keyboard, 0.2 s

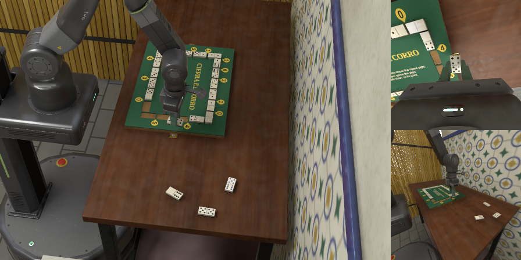R -45 1289 1181, 0 100 0, -25 0 -97, 23. Base. Camera 1373, 1 75 66, 100 -1 0

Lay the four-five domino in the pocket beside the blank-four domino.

> d7 f5 w33 q4 x8
